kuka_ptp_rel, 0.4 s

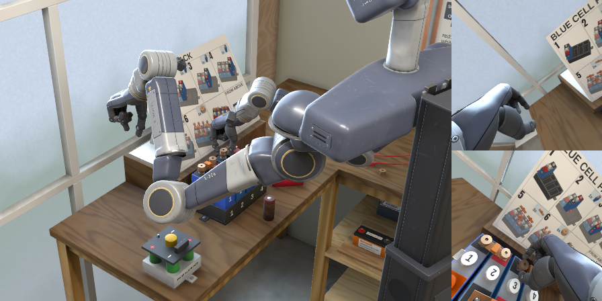R joints -5 43 -36 78 10 -80 25, 568 36 148, 0 0 -100, 96 29 0, 13, tips 13 27 124, 20 65 126, 7 45 69, -10 42 61, -22 40 56. L joints 45 63 -38 96 33 -105 24, 547 334 324, 0 0 -100, -97 -26 0, 14, tips 15 -26 125, 15 -67 125, 6 -44 74, -10 -40 66, -22 -39 59. Torso joints 631. Base. Camera -666 954 1085, 68 -51 -52, -60 -80 1

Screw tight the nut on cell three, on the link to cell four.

R: GRIP(0.0)
R: SET_thumb({thumb_x 0.8, thumb_y 11.9, thumb_z -0.2})
R: SET_index({index_x 0.3, index_y -12.4, index_z -1.7})
